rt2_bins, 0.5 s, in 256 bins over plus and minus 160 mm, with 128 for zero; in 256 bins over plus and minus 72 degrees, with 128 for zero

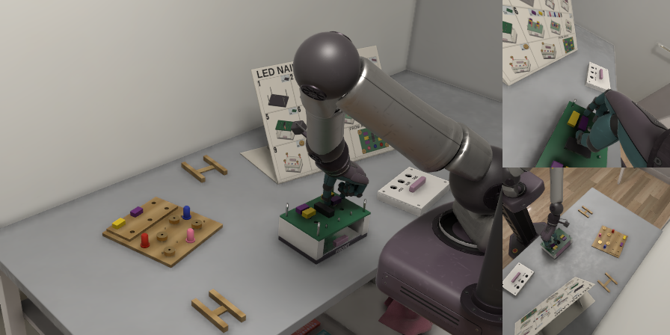R 432 -89 89, 21 -2 -98, -8 -100 1, 19, tips 15 23 124, 15 72 125, 6 43 72, -10 40 64, -22 39 56. Base. Camera -356 961 891, 62 -61 -49, -69 -73 3

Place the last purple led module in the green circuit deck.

0 135 135 146 128 128 128 197 128 127 128 128 129 128 128 128 128 128 128 129 129 128 129 128 128 128
